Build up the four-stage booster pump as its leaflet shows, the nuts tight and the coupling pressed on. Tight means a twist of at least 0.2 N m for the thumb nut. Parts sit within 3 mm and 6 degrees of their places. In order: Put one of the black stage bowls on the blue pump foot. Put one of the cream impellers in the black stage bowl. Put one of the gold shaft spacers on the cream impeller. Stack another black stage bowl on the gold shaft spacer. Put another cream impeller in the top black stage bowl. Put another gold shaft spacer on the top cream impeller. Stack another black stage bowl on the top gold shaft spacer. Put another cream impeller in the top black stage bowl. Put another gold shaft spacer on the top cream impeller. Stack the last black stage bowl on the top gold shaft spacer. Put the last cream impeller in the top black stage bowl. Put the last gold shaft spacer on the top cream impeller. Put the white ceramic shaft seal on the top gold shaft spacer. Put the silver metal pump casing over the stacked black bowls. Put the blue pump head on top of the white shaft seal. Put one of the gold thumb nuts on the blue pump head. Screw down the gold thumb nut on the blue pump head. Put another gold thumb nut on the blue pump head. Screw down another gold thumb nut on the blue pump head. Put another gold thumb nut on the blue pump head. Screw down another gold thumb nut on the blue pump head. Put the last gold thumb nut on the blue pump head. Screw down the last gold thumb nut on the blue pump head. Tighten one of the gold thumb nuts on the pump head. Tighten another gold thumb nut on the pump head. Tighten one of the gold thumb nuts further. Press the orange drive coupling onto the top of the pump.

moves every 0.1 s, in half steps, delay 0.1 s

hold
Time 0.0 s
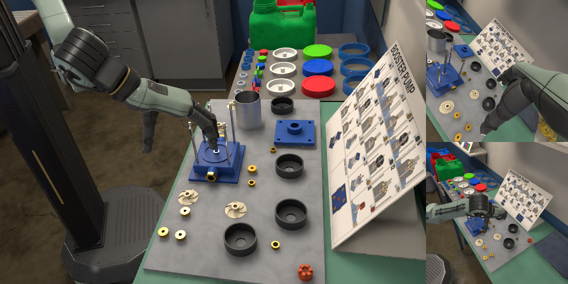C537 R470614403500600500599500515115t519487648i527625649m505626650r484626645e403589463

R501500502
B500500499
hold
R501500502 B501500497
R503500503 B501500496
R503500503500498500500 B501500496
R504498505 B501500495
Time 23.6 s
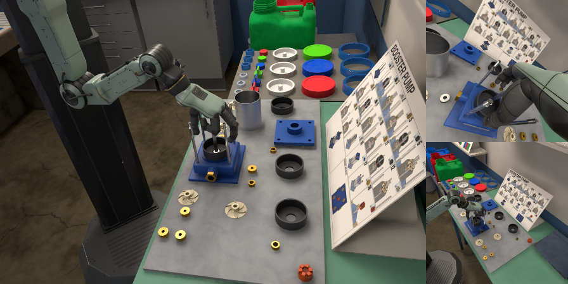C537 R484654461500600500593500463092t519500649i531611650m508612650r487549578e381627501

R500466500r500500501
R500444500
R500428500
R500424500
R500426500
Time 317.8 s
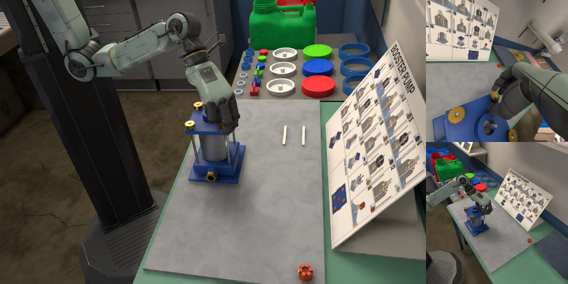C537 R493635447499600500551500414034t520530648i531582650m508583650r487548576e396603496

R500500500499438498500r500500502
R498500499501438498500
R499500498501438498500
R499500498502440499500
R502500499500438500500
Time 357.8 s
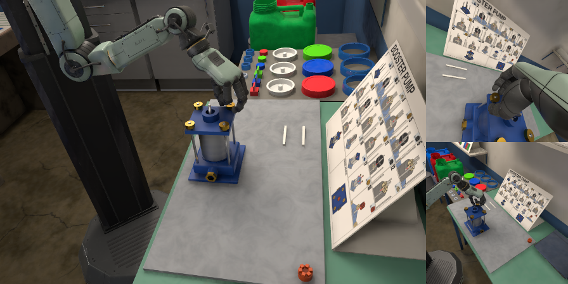C537 R498636470500600500576500434034t519529648i531583650m508583650r487548580e391603499

R500500500500504500500t500508500i500491500m500492500
R500500500500508500500t500510500i500494500m500493500
R500500500500532500500t500504500i500494500m500495500
R501500502500558500500t501502499i500497499m500497499
R501500502499568502500t502513496i499491497m499492497r500500498
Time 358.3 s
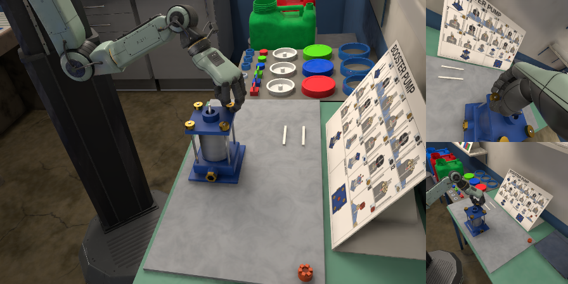C537 R498636470500600500570500429019t519537649i531575650m508576650r487548580e393603499

R500500500499570502500t504525491i497486495m499487494r500500496
R500500500501572502500t505528490i497485495m499485493
R498498499501570502500t507522493i497490497m499488495r500500496
R496498499501544502500t510524492i498489496m499485494r500500497
R496498501501516502500t512528490i497488496m499484493r500500497
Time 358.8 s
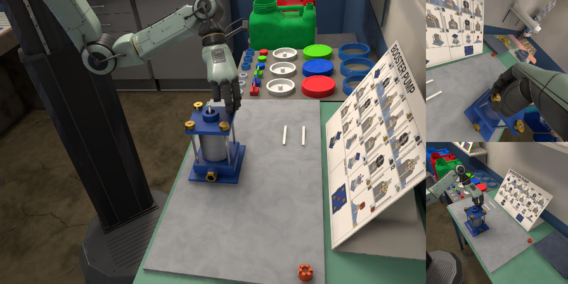C537 R499636470500600500505500400016t513538648i531571650m508576650r487548575e409600500

Rt512529489i497487495r500501497
R498498501500500500500r500501497
Rt509523492i497489496m500488494
R499498498500498500500t503509498i499495499m500495498r500499500
R499498498500496500500t500499500i500499500m499500500r500499502
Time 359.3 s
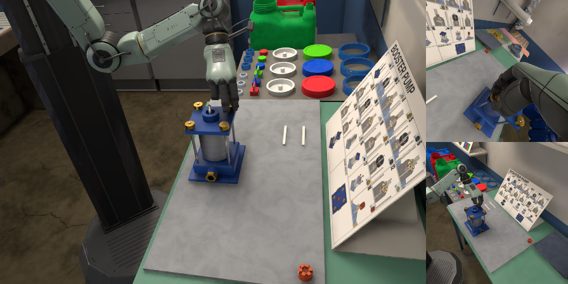C537 R499636470500600500498500400015t515539647i531572650m508574650r487549570e411599501

R498498501500496500500i500501500m500501500
R500500500500496500500t501500500
R500500500500496500500t501500500i499501500m500501500
R500500500500492500500t501498500i500502500m500503500
R500500500502464499500t502494500i499508500m500507500r500500502
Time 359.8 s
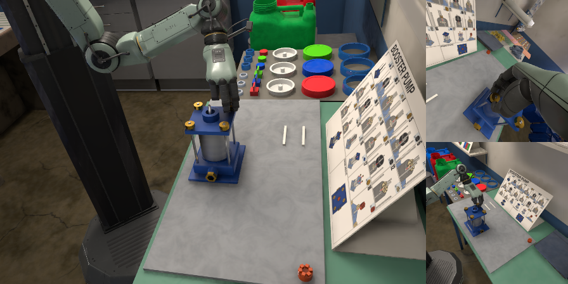C537 R499635470500600500502500400020t514536648i532574650m508576650r487548572e410600501

R498500499502436499500t504492500i499509499r500500504
R496498499500426500500t504496501i499505500m501503500r500500505
R498498499500424500500i500501500r500500505
R500500500499428498500
R500500500501432498500m500499500
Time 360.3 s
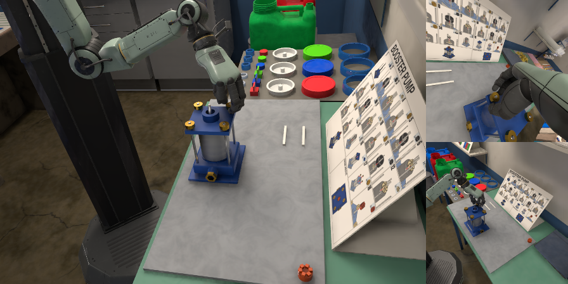C537 R498635470499600500554501416033t519530649i531582650m508583650r487548578e397603499

R500500500501434498500
R499500498501438498500
R498500499499440498500
R499498498499454498500
R502498499501478498500
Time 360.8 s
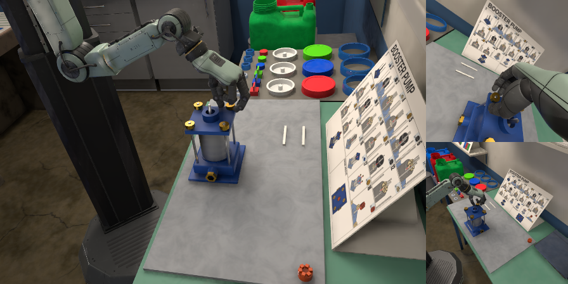C537 R498636470499600500593500463032t519530649i531582650m508582650r487548579e389603498

hold
hold
hold
R498500499500502500500t501504500i500496500m500496500
R499500498500504500500t501508500i500493500m500492500
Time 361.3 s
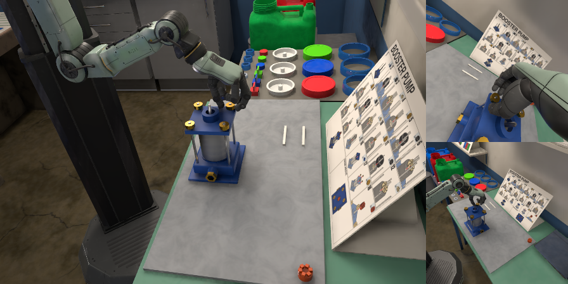C537 R498635470500600500596500473032t519530649i531582650m508582650r487548579e389603498

R500500500500506500500t500510500i500490500m500494500
R501500502500508500500t500505500i500495500m500494500
R501500502500528500500t500504499i499497499m500497499
R500502500501550502500t502517494i498492497m499492496r500500498
R501500502501560502500t504528489i498487495m499487493r500500496
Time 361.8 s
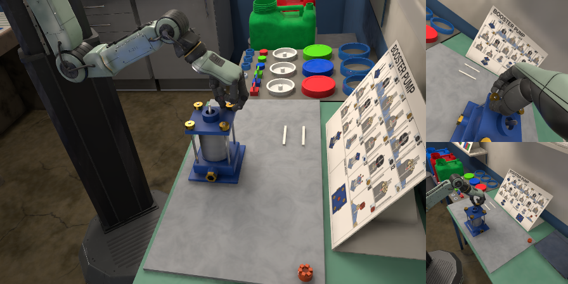C537 R498635470500600500594500465019t519536649i531575651m508575651r487548579e389603498

R501500502498562501500t506531488i498486495m499484493
R500500500498564501500t508531488i497485495m499482492r500500496
R502498499500564500500t510530488r500500497
R502498499500542500500r500500497
Rt512529488r500501497
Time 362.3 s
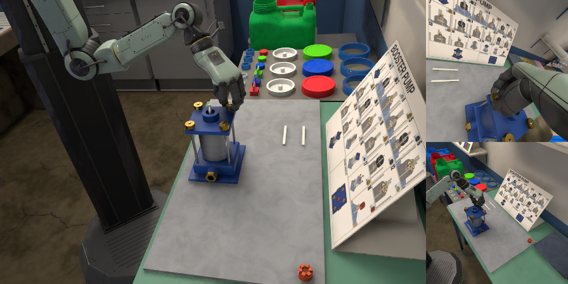C537 R499636470501600500554500416014t514540647i531571649m508575650r487548574e396603499

Rt514529489i497489496r500501497
hold
R497498497501506502500t515528490r500501497
R497498497501528502500t515527490i497490496m499484493
R498498499500550500500t516526490r500501498
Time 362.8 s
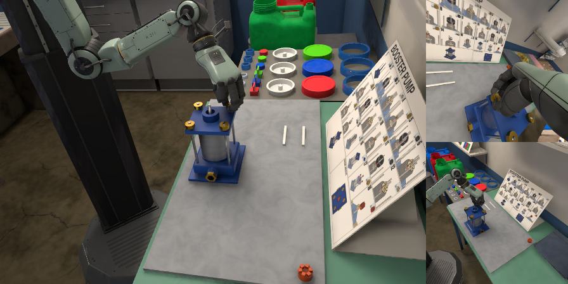C537 R499636470500600500548500412013t513540647i531571649m508575650r487550569e398602500

R497498497498540501500t515526491r500502499
R495498497499518502500
Rt518526491i498491497
hold
R493498496502506499500
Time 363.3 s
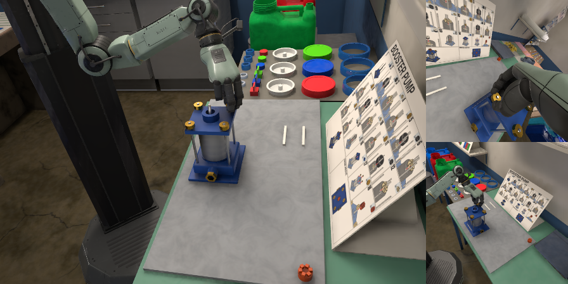C537 R499636471500600499526499403014t513540647i531570649m507576650r487552567e404601500

R494500495502530499500
R495500497501554502500t519526491
R495500497499544502500t518525491i496493497
Rt504521492m500480491
Rt490513495i499494498m501484494
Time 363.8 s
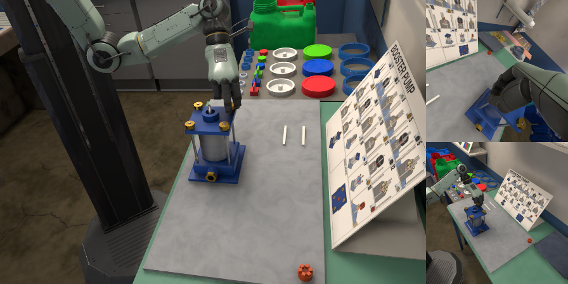C537 R500636470501600500502500400004t531548646i531567648m507576650r487552567e411599501

hold
Rt490504499
Rt489497501i499499499m499492496r500499502
Rt490482506i500508501m499502499r500498506
Rt488471507i501515502m499509500r500497510
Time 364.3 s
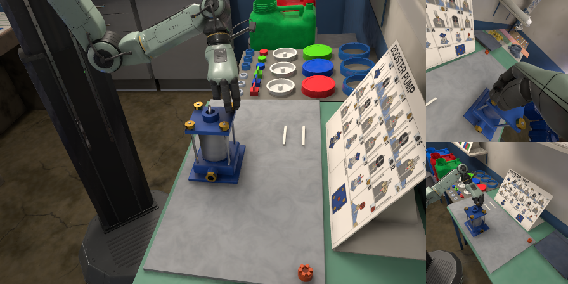C537 R500636469500600499498499400000t533560642i530566648m509573650r487552568e412599501

Rt487468507i501515502m500510500r500499508
Rt485466507m500508501r500499506
Rt483469504i500503500m500503500
Rt493491500
R501498498t500504500
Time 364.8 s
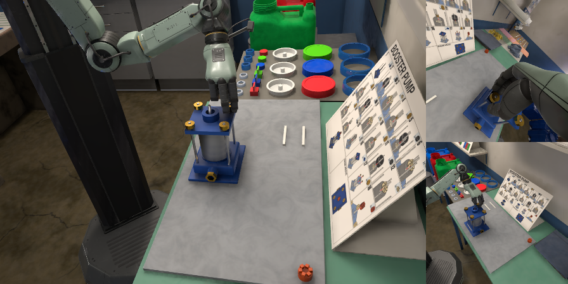C537 R498635471500600499498499400040t518523649i531583650m508583650r487549579e411599501

R503484495t503509500
R503468491t503507500
R510458470502492499500
R516458445502484499500
R522466422500480500500
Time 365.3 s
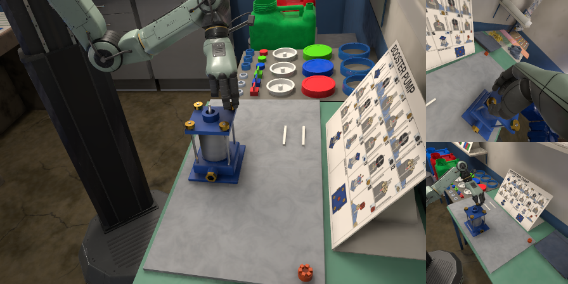C537 R499631468500600500499500400035t519529649i531583650m508583650r487549579e413599500

R526476408498478501500
R527480404500476500500
R528482406499474498500
R528482406498474499500
R528482406498476499500
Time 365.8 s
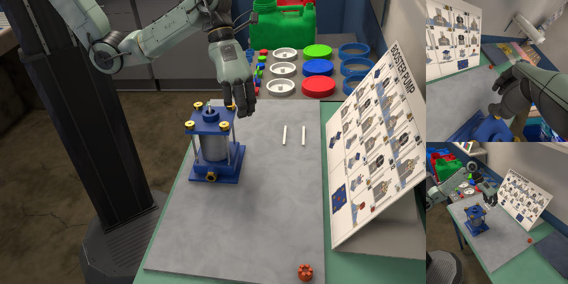C537 R507622443500600501523501403034t519529649i531583650m508583650r487549579e419596491

R529482405499476498500
R528484406499476498500
R528482406499476498500
R528482406499474498500
R528482406498474499500
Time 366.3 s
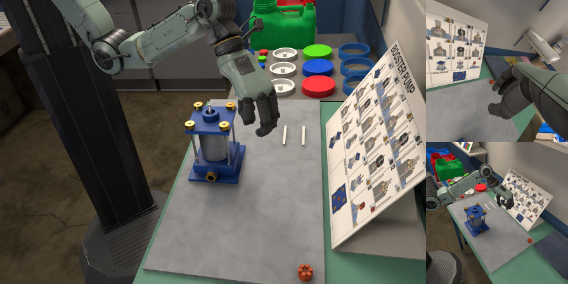C537 R515617416499600501545501411034t519529649i531583650m508583650r487549579e426590477

R528482406499476496500
R529482405499476496500
R529482405499476498500
R528482406499476498500
R526482408499476498500
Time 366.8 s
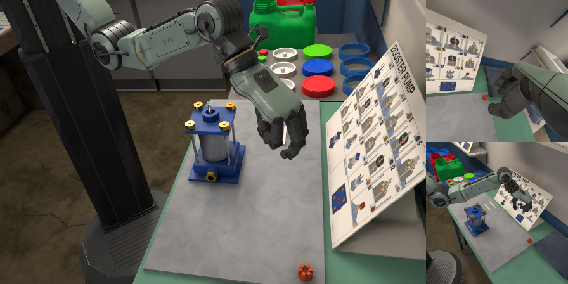C537 R523612390499600501565501424034t519529649i531583650m508583650r487549579e435578459

R525484417499476498500
R522486428499478496500
R518488442499478496500
R515490454498476499500
R512492465498476499500
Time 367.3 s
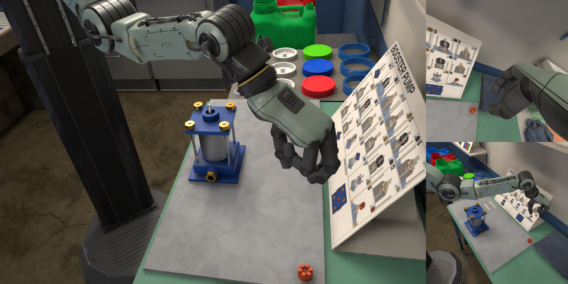C537 R529608368499600501581501441034t519529649i531583650m508583650r487549579e441559441

R511494474499476498500
R505498484499482498500
hold
hold
hold
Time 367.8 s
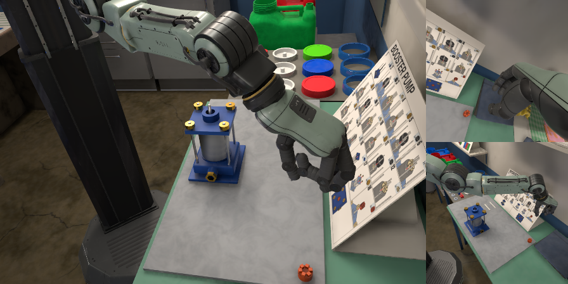C537 R531607361499600500590500456034t519529649i531583650m508583650r487549579e444547433

hold
hold
hold
hold
R500506500e501502498
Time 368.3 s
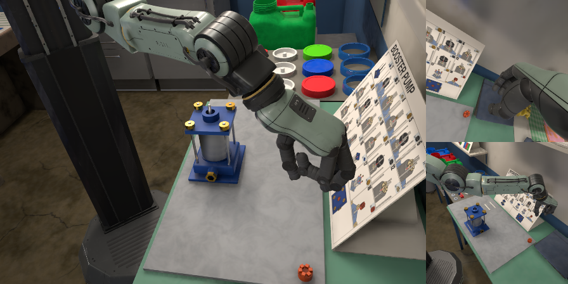C537 R531607361500600500590500456034t519529649i531583650m508583650r487549579e443547433

R500516500e501512498
R500524500e499524498
R500532500e500532500
R500542500e499534498
R500544500e501534498
